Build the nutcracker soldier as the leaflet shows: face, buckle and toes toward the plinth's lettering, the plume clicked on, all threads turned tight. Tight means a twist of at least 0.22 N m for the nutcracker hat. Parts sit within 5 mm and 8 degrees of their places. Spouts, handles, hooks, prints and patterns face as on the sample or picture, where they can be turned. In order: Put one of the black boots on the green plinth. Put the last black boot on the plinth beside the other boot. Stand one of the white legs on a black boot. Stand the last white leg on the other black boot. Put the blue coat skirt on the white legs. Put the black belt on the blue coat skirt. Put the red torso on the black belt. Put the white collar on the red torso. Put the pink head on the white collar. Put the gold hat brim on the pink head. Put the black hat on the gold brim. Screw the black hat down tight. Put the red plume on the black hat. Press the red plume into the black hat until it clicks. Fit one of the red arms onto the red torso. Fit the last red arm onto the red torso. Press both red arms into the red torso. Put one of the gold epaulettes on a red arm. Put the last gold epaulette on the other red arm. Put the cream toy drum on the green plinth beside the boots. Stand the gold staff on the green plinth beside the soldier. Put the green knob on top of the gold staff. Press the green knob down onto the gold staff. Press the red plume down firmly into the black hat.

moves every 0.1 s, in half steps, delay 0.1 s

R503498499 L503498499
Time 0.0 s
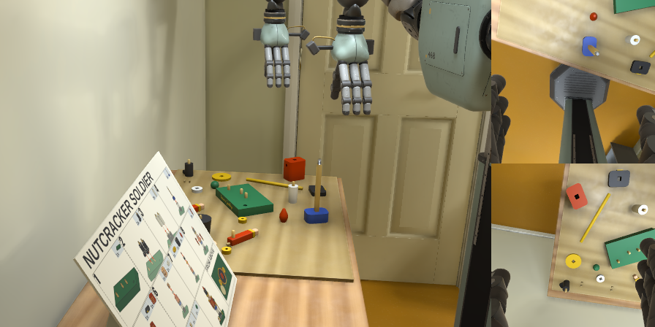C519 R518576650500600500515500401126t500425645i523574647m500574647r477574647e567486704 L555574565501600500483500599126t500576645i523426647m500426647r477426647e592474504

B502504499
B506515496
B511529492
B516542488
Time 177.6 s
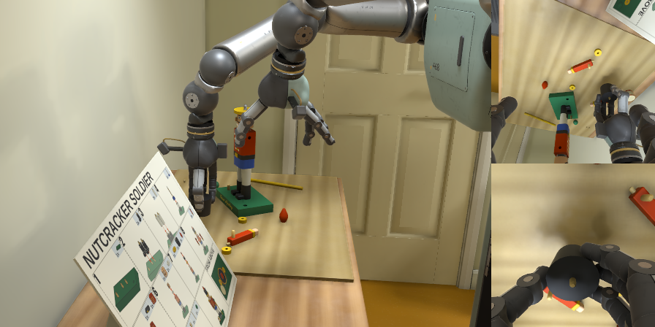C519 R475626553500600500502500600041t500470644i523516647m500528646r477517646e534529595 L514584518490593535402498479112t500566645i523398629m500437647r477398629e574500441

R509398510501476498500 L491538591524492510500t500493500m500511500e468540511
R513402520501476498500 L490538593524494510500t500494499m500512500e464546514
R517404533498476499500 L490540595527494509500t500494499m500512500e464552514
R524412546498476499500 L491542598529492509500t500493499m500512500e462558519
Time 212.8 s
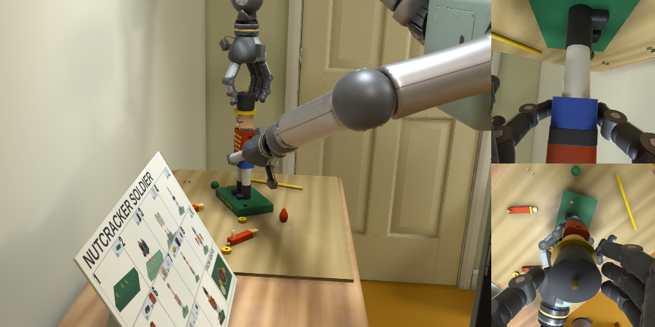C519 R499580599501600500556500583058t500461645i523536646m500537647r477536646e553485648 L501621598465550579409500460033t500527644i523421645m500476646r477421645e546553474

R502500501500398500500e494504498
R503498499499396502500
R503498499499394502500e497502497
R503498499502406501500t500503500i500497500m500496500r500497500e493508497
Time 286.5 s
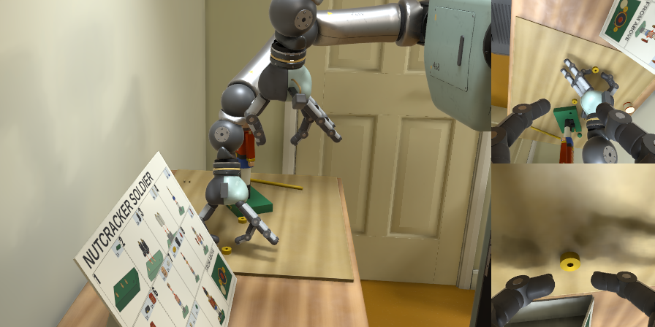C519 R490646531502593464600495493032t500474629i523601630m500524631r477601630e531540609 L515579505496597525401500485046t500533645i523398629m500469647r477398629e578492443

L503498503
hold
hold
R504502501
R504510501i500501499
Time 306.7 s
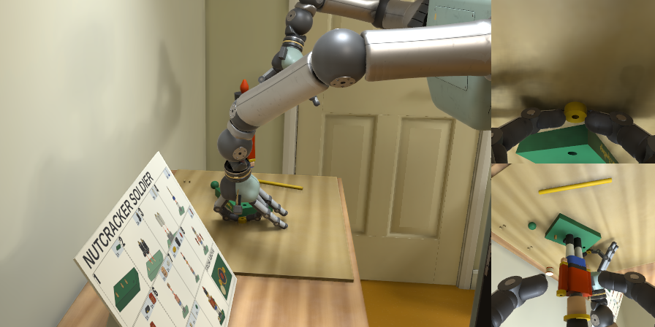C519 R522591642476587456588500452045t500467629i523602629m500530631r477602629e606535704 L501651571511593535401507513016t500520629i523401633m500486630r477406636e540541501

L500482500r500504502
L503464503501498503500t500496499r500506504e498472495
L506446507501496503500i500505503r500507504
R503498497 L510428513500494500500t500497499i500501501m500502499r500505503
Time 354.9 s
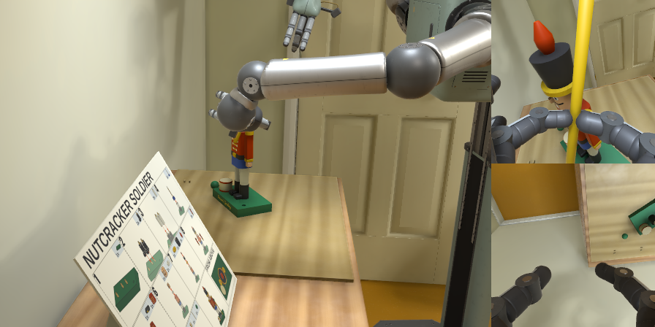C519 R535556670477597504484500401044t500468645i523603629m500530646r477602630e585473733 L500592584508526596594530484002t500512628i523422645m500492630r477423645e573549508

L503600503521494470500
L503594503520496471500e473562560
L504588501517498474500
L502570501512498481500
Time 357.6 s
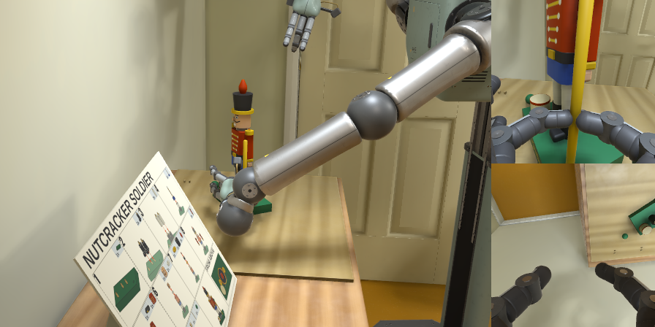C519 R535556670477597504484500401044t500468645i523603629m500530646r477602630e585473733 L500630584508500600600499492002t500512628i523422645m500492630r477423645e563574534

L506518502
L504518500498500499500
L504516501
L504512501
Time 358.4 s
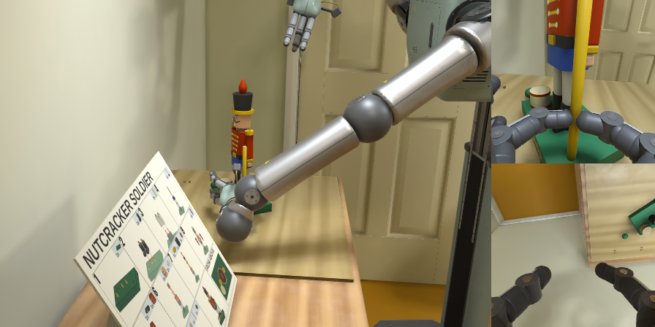C519 R535556670477597504484500401044t500468645i523603629m500530646r477602630e585473733 L500634584508501600600499492002t500512628i523422645m500492630r477423645e563577540

L506504502
L506502502t500489494m500520485
L506500502t500496498m500508496
L504498501t500501500m500501500
Lm500499500
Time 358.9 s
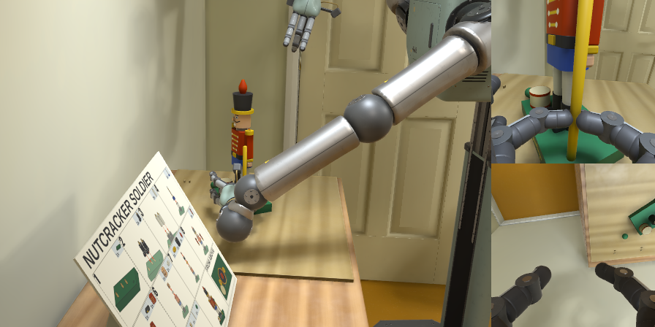C519 R535556670477597504484500401044t500468645i523603629m500530646r477602630e585473733 L500633584508501600600499492003t500512628i523422645m500492630r477423645e563577539

hold
L506496502t500501499m500499499
L506492502t500503500i500498499m500497500r500498499
L504480501t500508501i500491496m500491500r500491495
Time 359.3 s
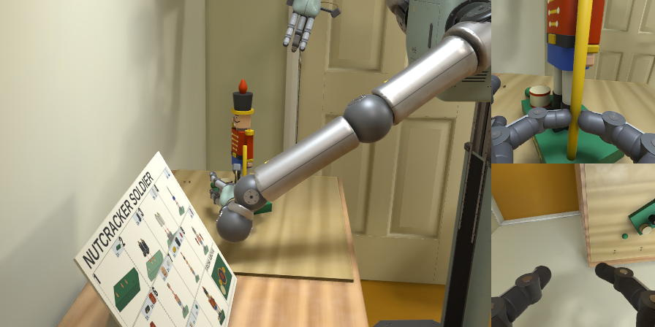C519 R535556670477597504484500401044t500468645i523603629m500530646r477602630e585473733 L500634584508501600600498492005t500513628i523422645m500491630r477423645e563576538

L504468501t500507501i500487493m500490500r500483491
L504456501t500504501i500483490m500493500r500483490
L504452501i500485490m500498500r500487492
L502448501i500488491r500490492
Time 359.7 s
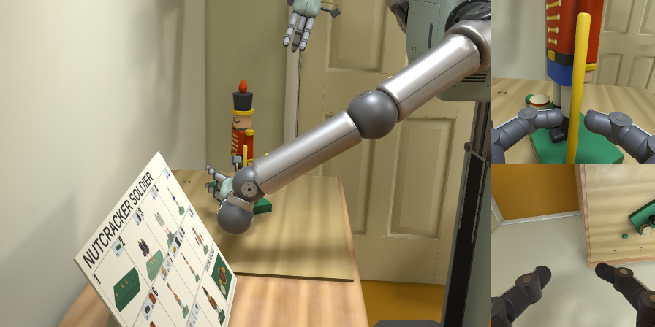C519 R535556670477597504484500401044t500468645i523603629m500530646r477602630e585473733 L500628585508501600600498492020t500520629i523411639m500482630r477408638e564572532

L503452503502500501500i500493494
L503452503r500495496
L503450503499500502500i500498498
L502448501
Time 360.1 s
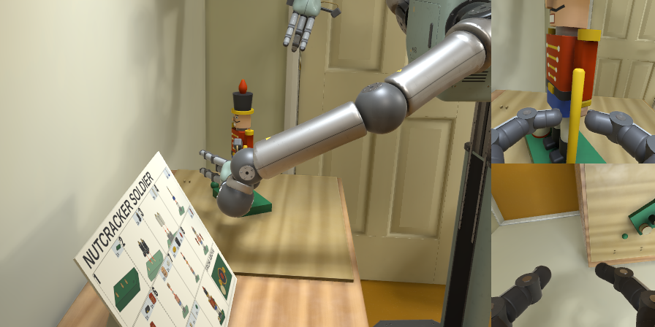C519 R535556670477597504484500401044t500468645i523603629m500530646r477602630e585473733 L500616585508500600600499492020t500520629i523399630m500482630r477398630e566566523

L504450501i500499499
L503450503
L503454503502500501500t500498500m500501500
L502466501t500495500m500505500
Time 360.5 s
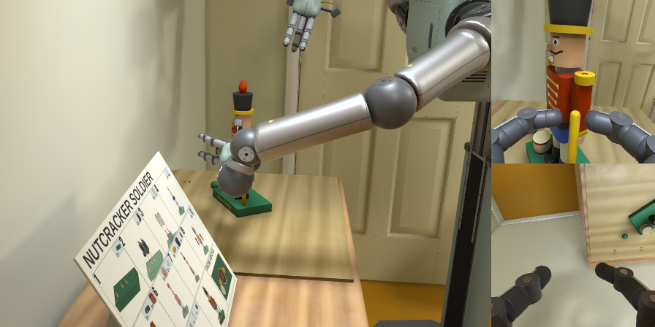C519 R535556670477597504484500401044t500468645i523603629m500530646r477602630e585473733 L500607585508501600600500492020t500520629i523398629m500482630r477398629e568563519

L502480501
Lt500496500m500505500
Lt500496500m500505500
Lm500505500
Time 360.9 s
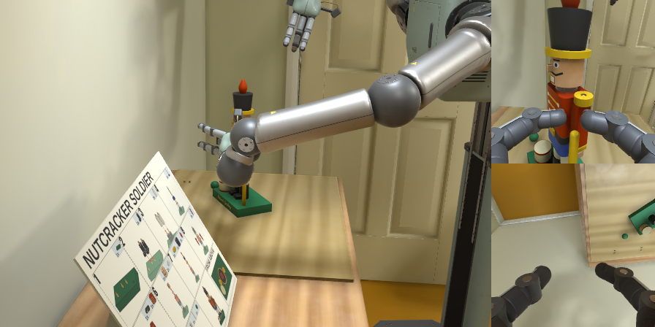C519 R535556670477597504484500401044t500468645i523603629m500530646r477602630e585473733 L500602585508500600600500492011t500516629i523398629m500487630r477398630e569562517

Lt500496500m500505500
L504500501t500496499m500505500
L504504501t500496499m500505500
L503510503t500496499
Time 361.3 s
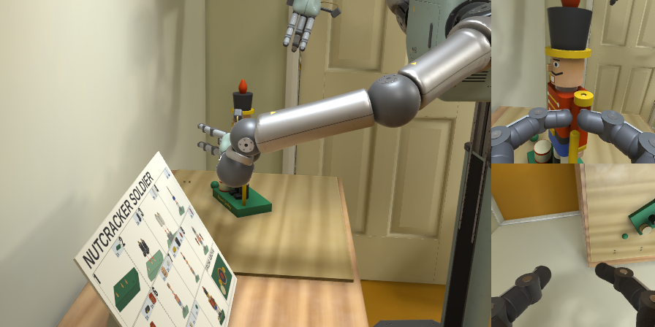C519 R535556670477597504484500401044t500468645i523603629m500530646r477602630e585473733 L500603585508500600600500492001t500512629i523398629m500493630r477398630e569562517

L503516503t500496500
L504516501t500496500
L504514501t500500499m500502499
L502510501t500499499i500502502m500505498r500502502
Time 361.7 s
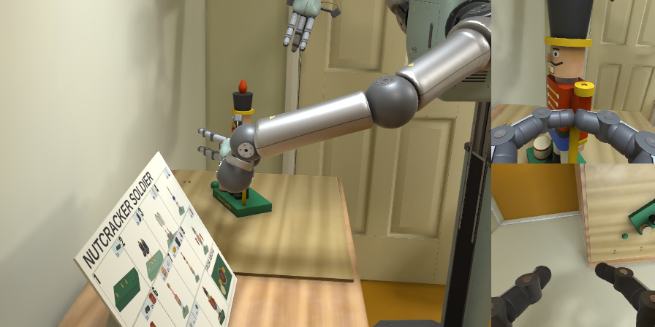C519 R535556670477597504484500401044t500468645i523603629m500530646r477602630e585473733 L500606585508500600600500492000t500509629i523398629m500494631r477398630e568563519

L502508501t500498497i500503503m500507496r500503503
L502510501t500497498
Li500504503
L503510499i500504503
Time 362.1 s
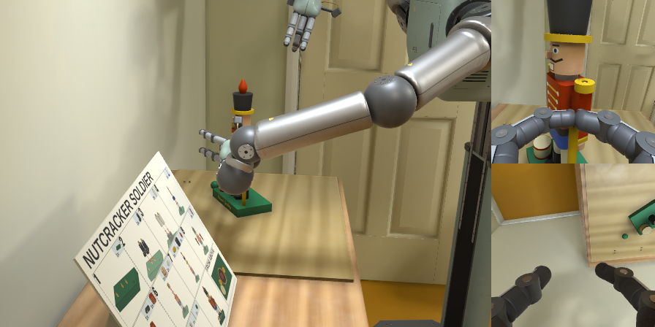C519 R535556670477597504484500401044t500468645i523603629m500530646r477602630e585473733 L500606586508500600600501492000t500510629i523400631m500496630r477400632e568564520

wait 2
L504508500i500501501
L503504499m500505497
L503496499t500500499i500499499m500501498
L502486501t500506500i500496497m500492500r500498498
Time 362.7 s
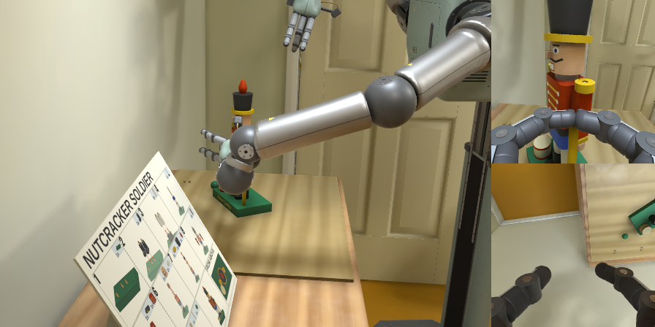C519 R535556670477597504484500401044t500468645i523603629m500530646r477602630e585473733 L500606585508500600600500492000t500510629i523404634m500496630r477401632e568563520

L504468501499500504500t500510500i500494495m500487500r500497497
L504456501497500507500m500488501
L504450501493500519500
L504450501486502529500m500496500
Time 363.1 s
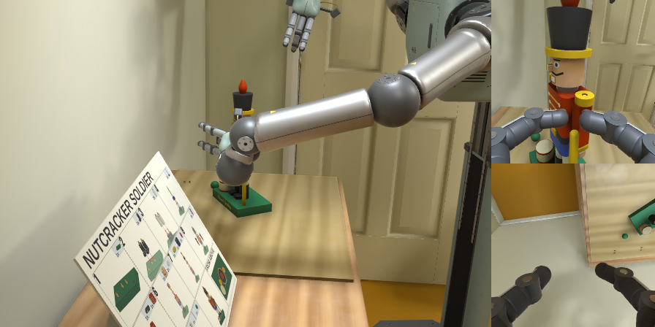C519 R534556670477597504484500401044t500468645i523603629m500530646r477602630e585473733 L499601585508502600600503492013t500516629i523399630m500486630r477399630e569562517

L504454501480504544500
L503458503476506555500
L503462503474510559500
L501460503473514562500
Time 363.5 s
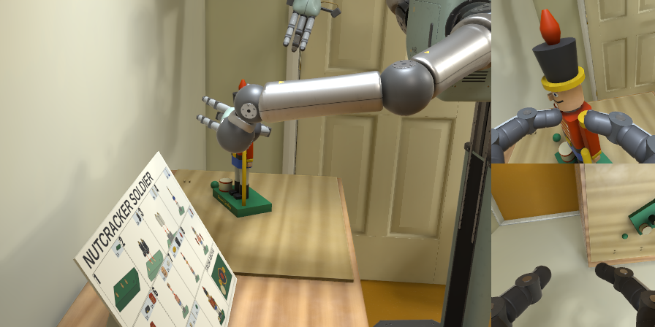C519 R535556670477597504484500401044t500468645i523603629m500530646r477602630e585473733 L500592586508518598594531487019t500519629i523398629m500482630r477398629e573554510

L502462505472516560500
L501462507471520557500
L501464507471524557500
L501462509470528559500
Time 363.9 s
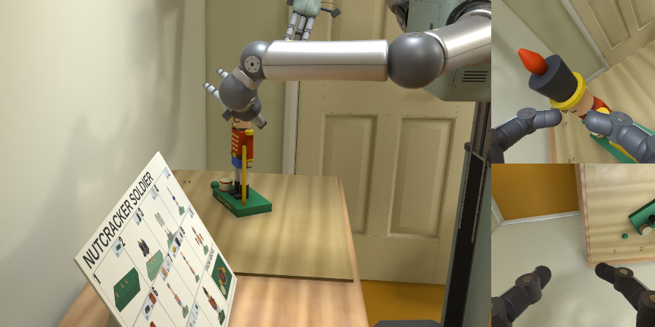C519 R535556670477597504484500401044t500468645i523603629m500530646r477602630e585473733 L499585586506541591569564467020t500520629i523398629m500482630r477398629e573540507

L500464511469530556500
L499462513468534554500
L498464514470536548500e483424532
L498466516471538546500
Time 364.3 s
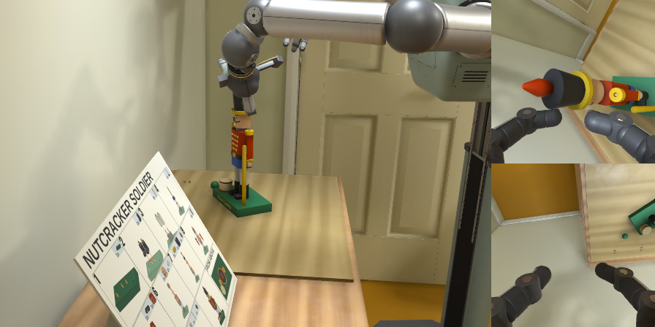C519 R535556670477597504484500401044t500468645i523603629m500530646r477602630e585473733 L499578587504563578528574439020t500520629i523398629m500482630r477398629e572525509

L495468517469540544500
L496468520468542541500
L495470522467544539500
L495470522467548539500
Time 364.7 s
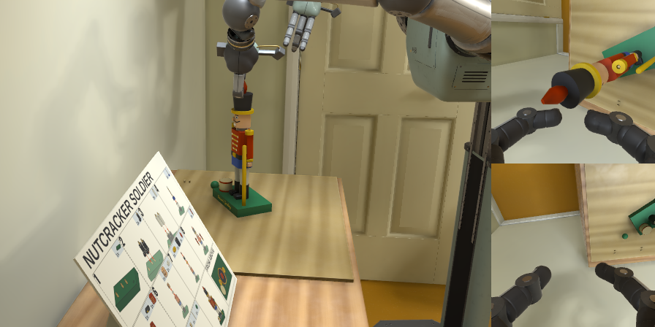C519 R535556670477597504484500401044t500468645i523603629m500530646r477602630e585473733 L497571590501579561484560422020t500520629i523398629m500482630r477398629e569510517

L494472521467550534500
L495474522466550530500
L495472524465552527500
L495472524466552525500
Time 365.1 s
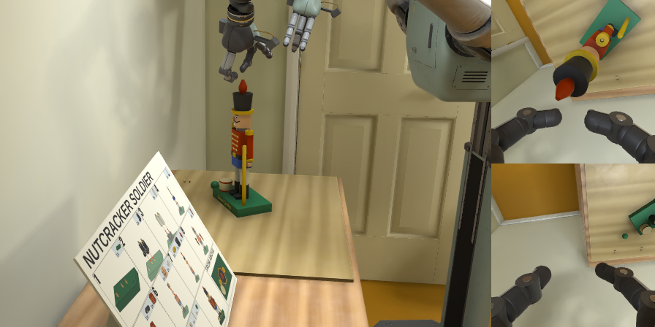C519 R535556670477597504484500401044t500468645i523603629m500530646r477602630e585473733 L495565595498593537438528427020t500520629i523398629m500482630r477398629e566492535

L495474522468550520500e498444590
L498480516472542515500e501454582
L498486510480530511500
L500490506487520506500
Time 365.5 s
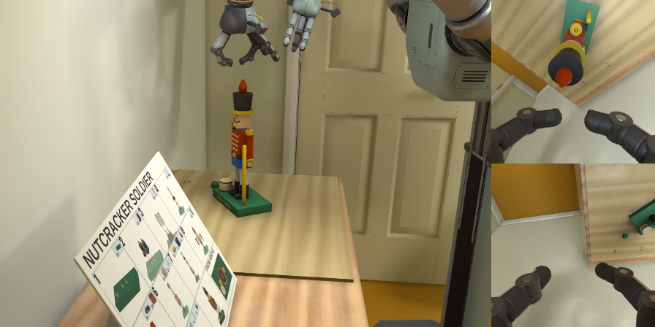C519 R535556670477597504484500401044t500468645i523603629m500530646r477602630e585473733 L493561598495598519415506447020t500520629i523398629m500482630r477398629e566483548

hold
L503498499497502501500
hold
hold
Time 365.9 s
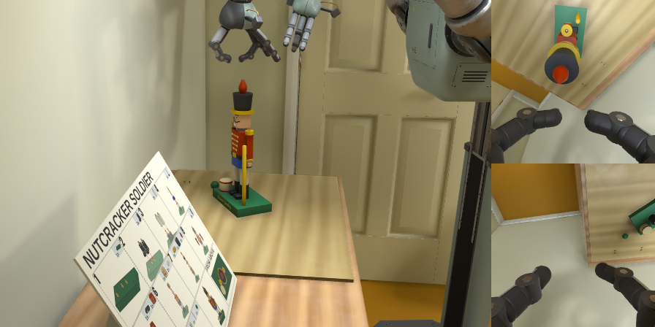C519 R535556670477597504484500401044t500468645i523603629m500530646r477602630e585473733 L493560599494599513411501455020t500520629i523398629m500482630r477398629e567481553

hold
hold
L503500499
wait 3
Lt500502503m500498503
Lt500514512m500486511
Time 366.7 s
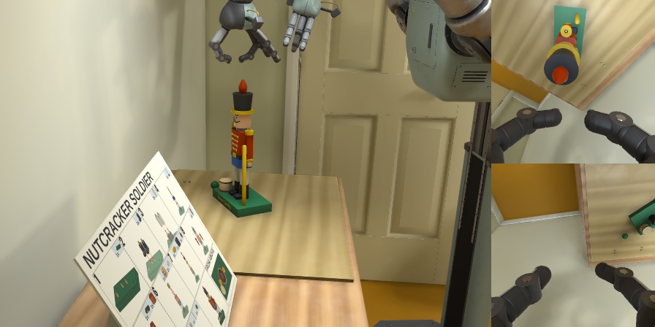C519 R535556670477597504484500401044t500468645i523603629m500530646r477602630e585473733 L493560599494599513411501455020t500520629i523398629m500482630r477398629e567481553

Lt500531518m500466518
Lt500545515m500456514
Lt500542507m500461506
Lt500531500m500472499
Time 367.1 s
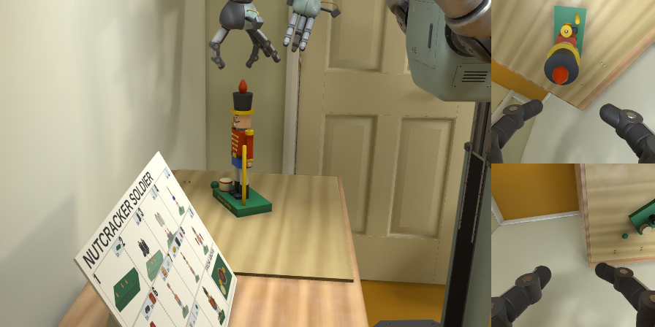C519 R535556670477597504484500401044t500468645i523603629m500530646r477602630e585473733 L493560599494599513411501455072t500544646i523398629m500454648r477398629e567481553

Lt500518497
hold
hold
L500500506502496501500
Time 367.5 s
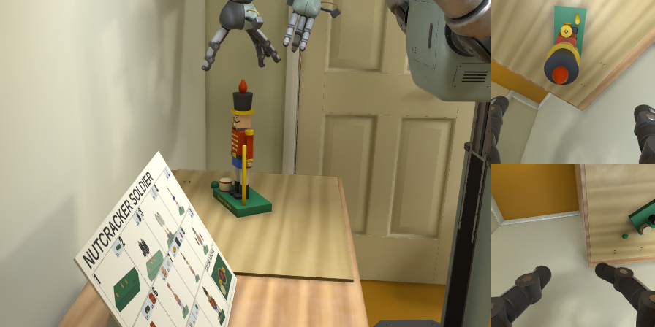C519 R535556670477597504484500401044t500468645i523603629m500530646r477602630e585473733 L493560599494599513411501455126t500574646i523398629m500426647r477398629e567481553

L495502517502490501500t500499500m500502500
L486506535500480500500t500495500m500506500
L479510552500470500500t500492500m500509500
L472518569501460503500t500490500m500510500
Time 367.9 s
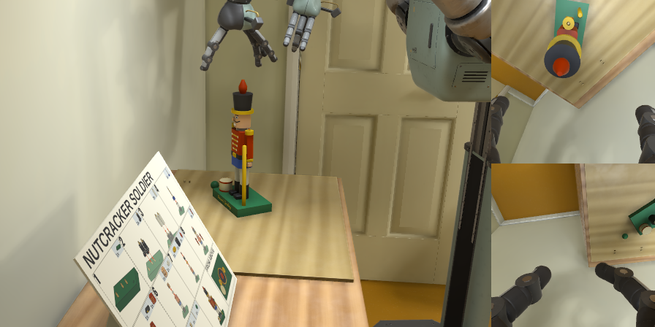C519 R535556670477597504484500401044t500468645i523603629m500530646r477602630e585473733 L491561603493599513415501448126t500574645i523398629m500428647r477398629e565482556

L469528578501452503500t500490499m500510499
L471546572501450503500t500491499m500511499
L475562561501452503500t500493499m500511499
L484576541503460503500t500494500m500511500
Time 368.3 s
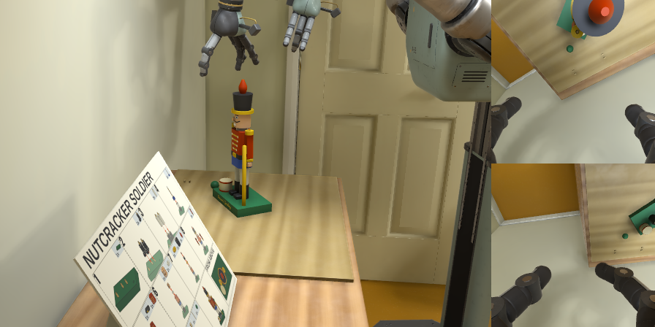C519 R535556670477597504484500401044t500468645i523603629m500530646r477602630e585473733 L484568619488599510437500422104t500562645i523398629m500441647r477398629e558490570

L492586525503470503500t500494500m500511500
L497588507501484503500t500493500m500511500
L500590500502494501500t500492500m500512500e480546501
L501596498t500491500m500512500
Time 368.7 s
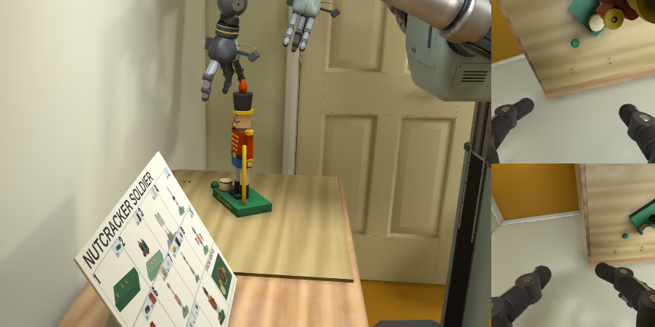C519 R535556670477597504484500401044t500468645i523603629m500530646r477602630e585473733 L481586625484598507456500410085t500556645i523398629m500454646r477398629e552502575

L503592499t500491500m500512500
L503596497t500491500m500512500
L501592496t500491500m500505500
L501590498t500491500m500505500
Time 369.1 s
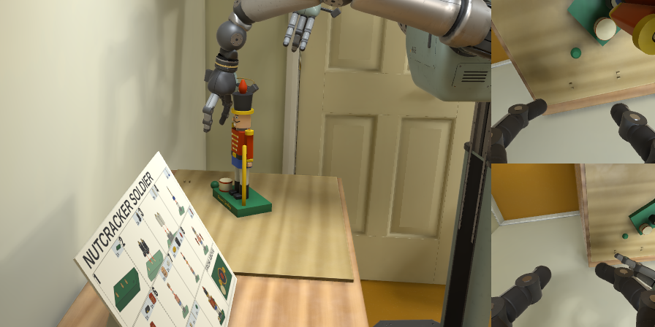C519 R535556670477597504484500401044t500468645i523603629m500530646r477602630e585473733 L481607625484598508457500410062t500547645i523398629m500467646r477398629e548513574

L503590499t500491500
L503590499t500490500
L503582499t500489500
L503566499t500493499i500501502m500512498r500502502
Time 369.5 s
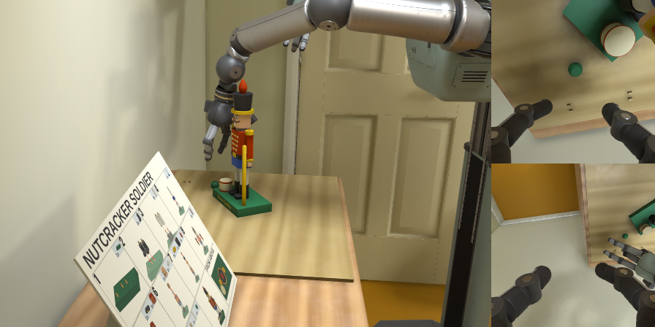C519 R535556670477597504484500401044t500468645i523603629m500530646r477602630e585473733 L481627625484598508457500410048t500538645i523398629m500472646r477398629e546525576

L501550496t500499499i500499500m500501500r500499500
L503530497t500498500
L503516499t500498500m500495501
L503506499
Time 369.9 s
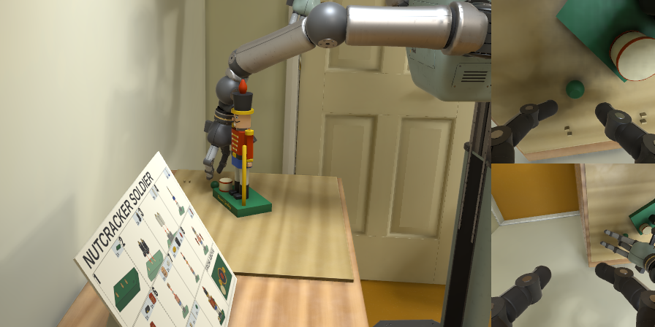C519 R535556670477597504484500401044t500468645i523603629m500530646r477602630e585473733 L481639625484598508457500410040t500532645i523398629m500475646r477398629e546534578

Lt500498500
hold
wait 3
L501496496
hold
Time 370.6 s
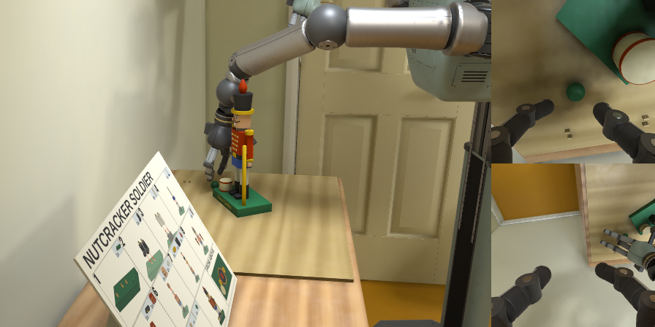C519 R535556670477597504484500401044t500468645i523603629m500530646r477602630e585473733 L481640625484598508457500410039t500530645i523397629m500473647r477398630e546535578

hold
hold
L503510497
L501522496t500499500m500502500r500499499
L501528496m500501500
